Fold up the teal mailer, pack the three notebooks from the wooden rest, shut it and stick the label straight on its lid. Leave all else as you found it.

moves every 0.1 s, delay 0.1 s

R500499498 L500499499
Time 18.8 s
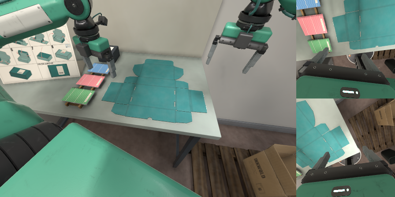C549 R571561342500600500588500453110e626518268 L454571347500600500589500454110e368536320 E528548

B495501505
B483504516
B468507531
R496496495 B454509544
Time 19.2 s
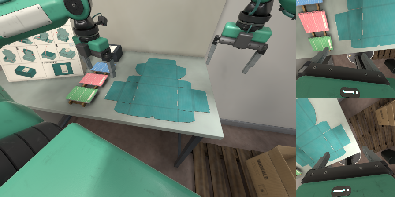C549 R571562341499600499588501453110e626518266 L454571347499600500589501454110e369536321 E528548

B446510552
B445510553
B451509548
B463507536
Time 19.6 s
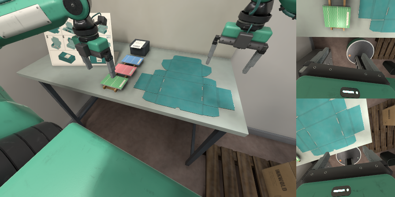C549 R572560342500600500588500453110e628518269 L455571347500600500589500454110e370536321 E528548

B478505523
L504500501
hold
hold
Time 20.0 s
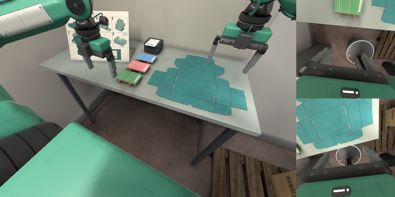C549 R572561342500600500588500453110e627519269 L455571348500600500589500454110e370536321 E528548

hold
hold
hold
hold
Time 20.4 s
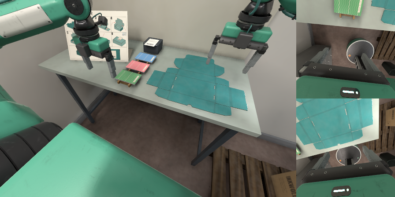C549 R571561342500600500588500453110e626518268 L454571347500600500589500454110e369536320 E528548

hold
E493498
E470492
E439483
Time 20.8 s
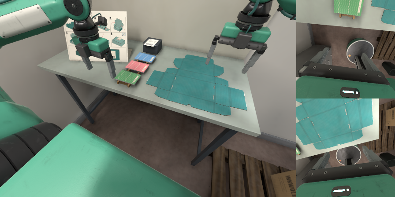C548 R568561344500600500590500456110e625518272 L451571346500600500590500456110e366536316 E526548

E413476
E406474
E421478
hold
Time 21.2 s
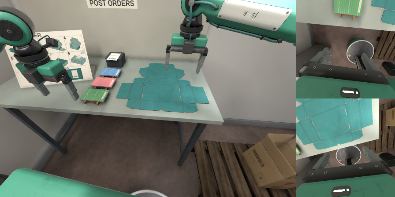C543 R524563359500600499599500489110e603520311 L414573320500600500600500490110e345538262 E506542

hold
hold
hold
hold
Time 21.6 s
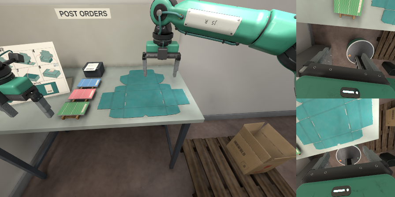C541 R514564360500600499600500497110e596521319 L407574312500600500600500498110e342539249 E501541

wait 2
R509504505500499501500 L511503516500499499500e506488517
R518511511500498501500 L522507534500498499500e513474533
R527517518500498502500 L530509548500498499500e521465544
R529519521500498502500 L533510552501498498500e525471549
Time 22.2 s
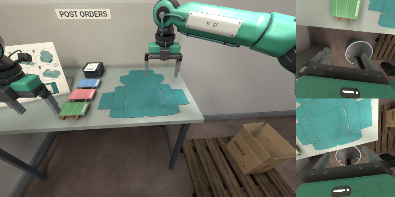C541 R517566362499600500600501499110e599523319 L411575319501600500600499500110e345534256 E501541

R530519522500497502500 L533511554501497498500e527480553
R530519521500497501500 L533511554501497498500e530484553
R530519521501497501500 L533511554501498498500e534485551
R531519521501497502500 L534510555501498497500e537488550
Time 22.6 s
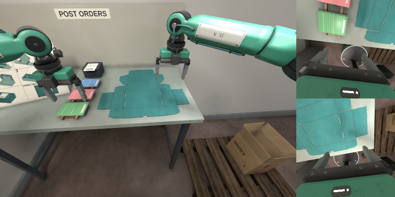C541 R531575372497600499600503503110e607531317 L425581344503600499600497504110e360522281 E501541

R530520521500497502500 L533510554501497498500e538493548
R530519521500498502500 L532511553501497498500e539498546
R526517518501498501500 L530510550501498498500e539501542
R521514515501498501500 L526508543501498498500e534505535
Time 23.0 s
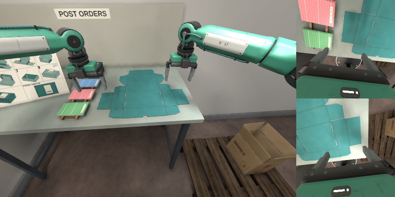C542 R543584381494600499600506507110e612537316 L438586366506600499600494507110e375520300 E501541

R512507508 L516503525e522503521
L505500509
hold
hold
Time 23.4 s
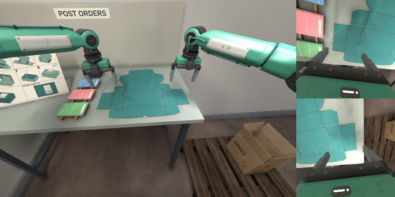C542 R547587384493600499599507509110e613538316 L443588375507600499599493508110e380521304 E501541

hold
hold
hold
hold
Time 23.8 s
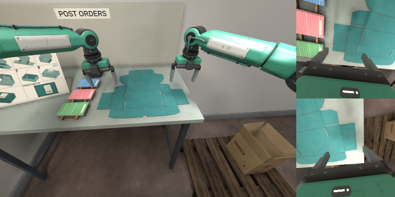C542 R547587385493600500599507508110e613538316 L443588376507600500599493508110e380521305 E501541

L500498498
hold
hold
hold
R500519502 L497519502
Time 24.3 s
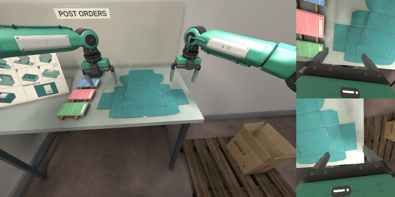C542 R547587385493600500599507508110e613538316 L443587375507600500599493509110e380521304 E501541

R501539505 L494539505
R501550508 L492550507e500522510
R501546507 L494547507e502519510
R501541502 L496541502501500500500e502518509
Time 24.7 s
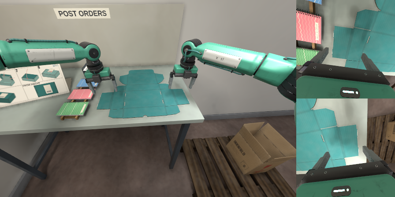C542 R547602387493600499599507508110e613544317 L441603378507600500599493509110e379526307 E501541

R500533499 L499533500e502516508
R500521499 L500521499e502512506
R500512499 L501512499e503507505
R500507499 L500506499
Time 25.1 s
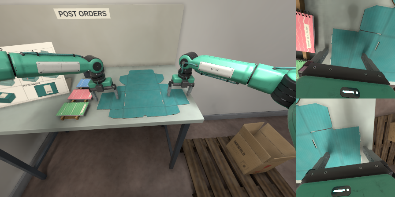C541 R547615388493600500599507508110e612552319 L440616379506600501599494508110e380533310 E501541

R500505499 L500507499
hold
R500505499499500501500
hold
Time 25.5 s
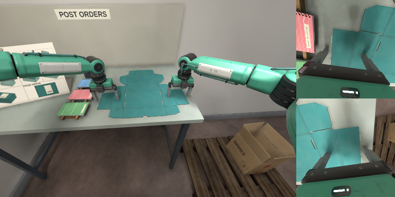C541 R547616388494600500599506509110e612552320 L440616379505600501600495508110e380533311 E501541

hold
R497503499 L503503499
R495501499 L506501498
R493500499 L508500498
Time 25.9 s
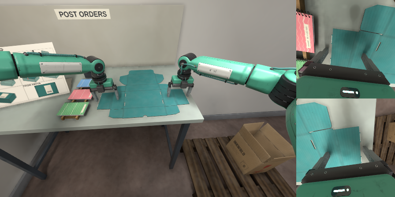C541 R547615388495600499600505508110e611552320 L440616379504600501600496508110e381533311 E501541

R492500498 L509500499
hold
L504500499
R499498498 L503498499
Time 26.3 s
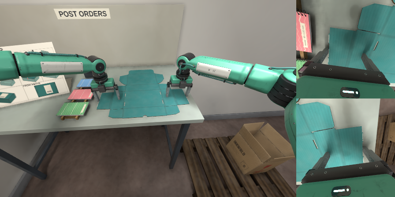C541 R545615388494600499599506509110e611552320 L442616379505600501600495508110e381532311 E501541

R499497495500501502500 L503497497
R503497476500504501500 L506497491500504498500
R507497455500508501500 L509497483500508498500
R510497442500510501500e536495476 L512497477500511499500
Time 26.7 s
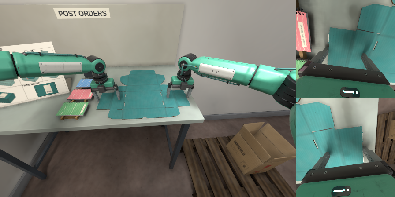C542 R547615379494600500600506503110e618551315 L443616375506600500600494503110e380532309 E501541

R509497444500510501500e531493477 L512497478500510499500
R504494463e519495485 L509493486500507499500
R499489486499503501500 L505489495
R495484498 L505484499e504492500
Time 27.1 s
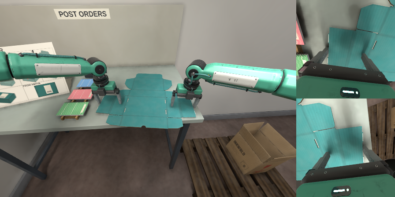C541 R549614364494600501600506494110e626549309 L446614370506600500600494493110e379532309 E501541

R492480500 L508481499e505490500
R487478499 L513477497e508490502
R483477500 L518477497
R477479500 L523479497
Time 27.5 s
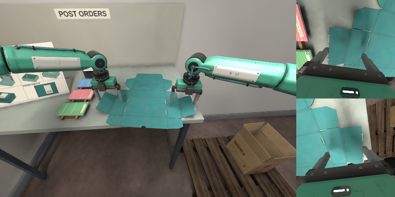C541 R547606365494600500600506492110e625546310 L449606370505600500600495493110e380528308 E501541

R476482502501499501487 L524482498500500498487
R491484507 L511483506
R508487516500499502475 L495485517500500498463
R513494532500500502500 L492494533500500498500e511506510
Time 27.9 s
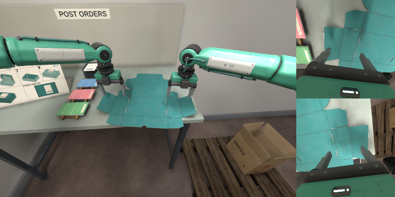C541 R542598367495600501600506493087e620542313 L454599372506600500600494494087e385524310 E501541

R506503544500500502474 L501503544500500498474e525511521
R501512550 L507511551e534517527
R500515549501500501491 L507516549500500499492e536520527
R499520535501500500500 L506520534
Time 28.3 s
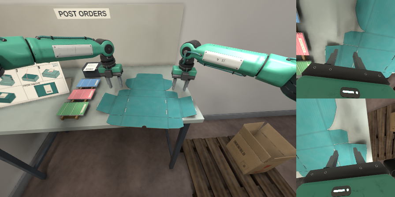C542 R544601385492600499599508493044e614544317 L454601390508600499599492494044e393528316 E501541

R498524519 L505524518
R497528506 L504527506
R496527500 L503527500
R498520499 L502520498
